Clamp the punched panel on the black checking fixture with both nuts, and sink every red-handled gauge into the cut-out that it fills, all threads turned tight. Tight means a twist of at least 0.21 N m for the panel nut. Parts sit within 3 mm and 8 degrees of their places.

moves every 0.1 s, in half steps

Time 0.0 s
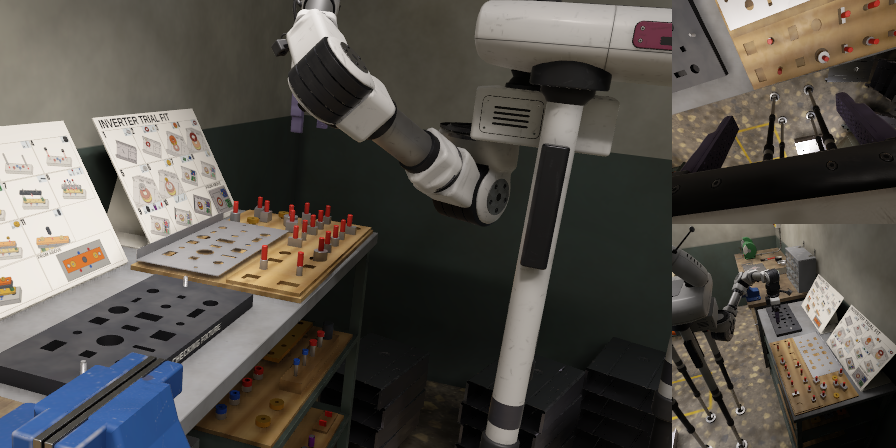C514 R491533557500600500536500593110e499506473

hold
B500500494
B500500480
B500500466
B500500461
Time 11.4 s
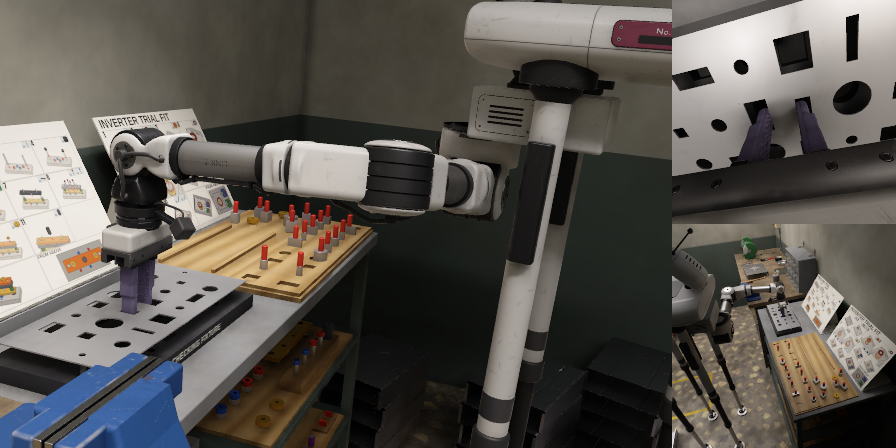C514 R436597477499600501470501405028e522533450

R503494501
hold
hold
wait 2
R500494500
R499496498
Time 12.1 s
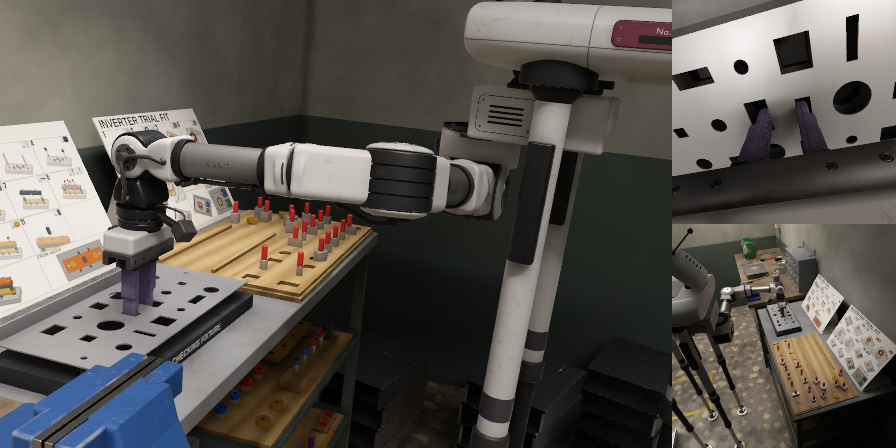C514 R436597477499600502470501405028e522534450

R499500498
R500504500
R501506502
R502508499501500502500
R502504499
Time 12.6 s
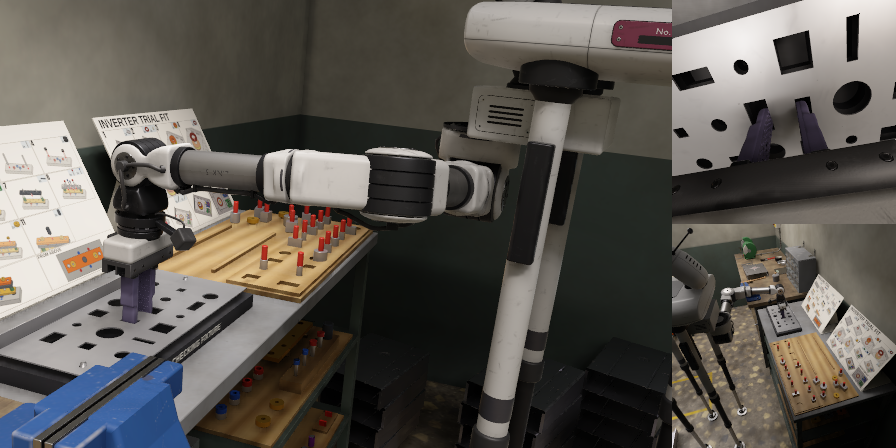C514 R436600477499600502470501405028e522535449

R502504499
R500502500
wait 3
R500498500500500500510
R500500500500500500506
hold
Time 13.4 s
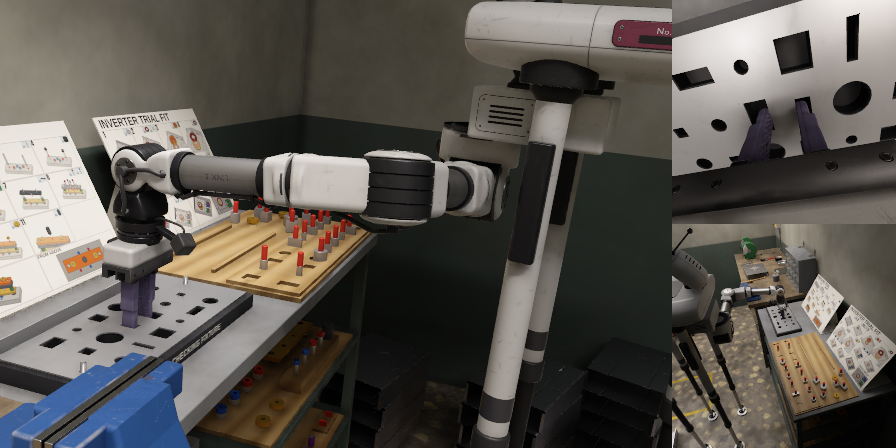C514 R436602477499600501470501405028e522536449

hold
R502500499
hold
hold
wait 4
R500502500
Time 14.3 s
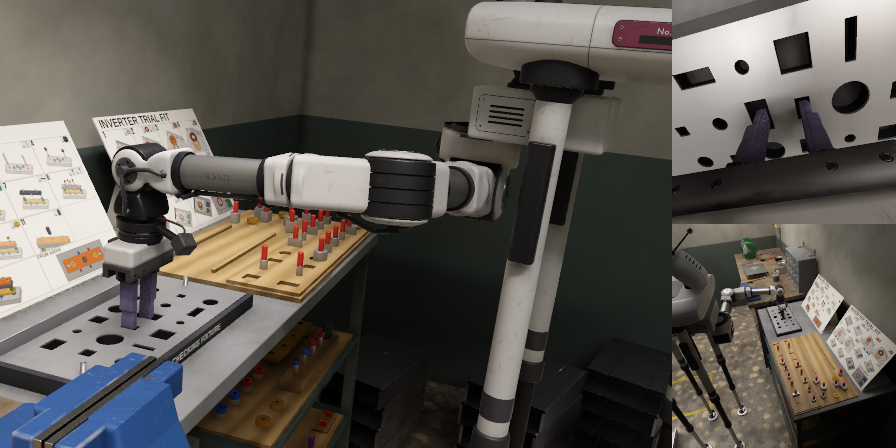C514 R436602477499600502470501405034e522536449

hold
hold
hold
R500468500
R500438504500502500500
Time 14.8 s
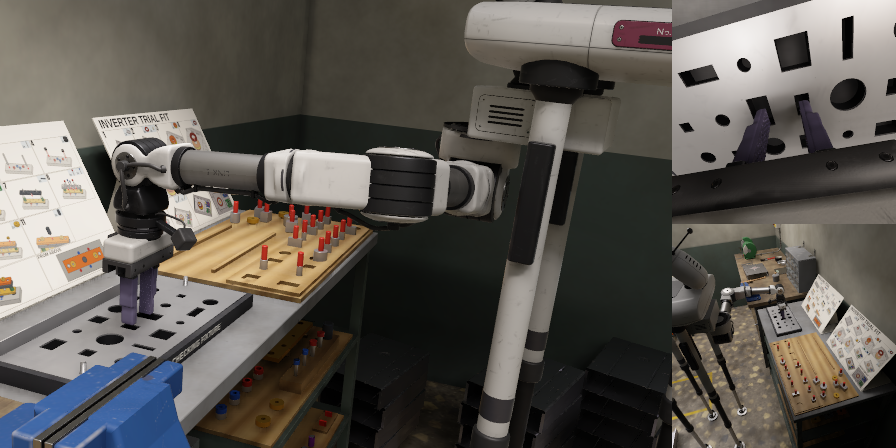C514 R436598477499600502470501405034e522535449

R505430530498512501500
R510446563500524500500
R514470591500534500500
R516490606500538500510
R516500612500540500500
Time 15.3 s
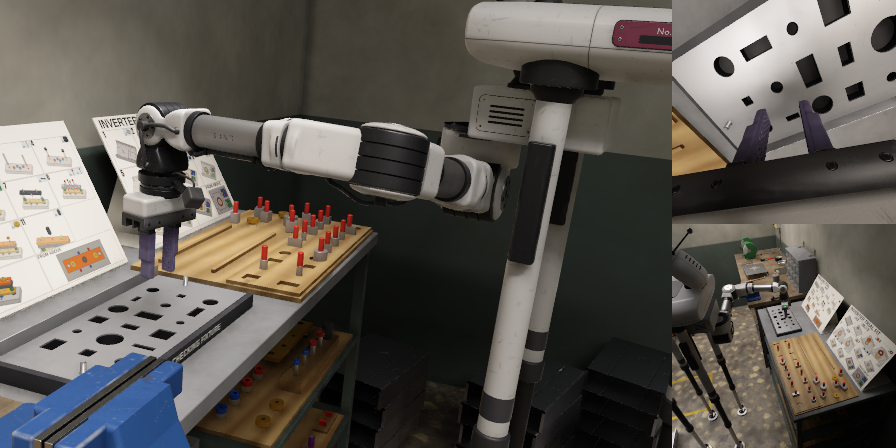C514 R438588495499600501450501414034e519529453

R517500614500542500500
R517500614500542500500
R516500612500542500500
R516502612500542500500
R517500614500542500500
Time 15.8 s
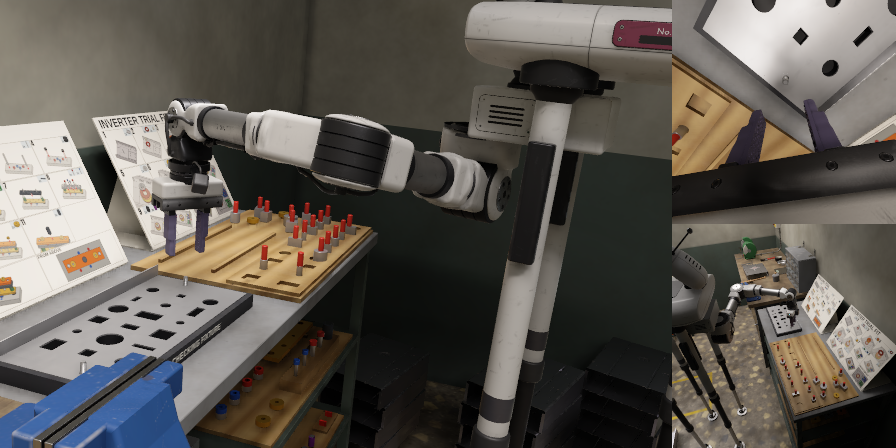C514 R442588525499600501421500439044e508528461

R517500614500542500500
R516500612500542500500
R516500612500542500500
R516500612500542500500
R516500612500542500500
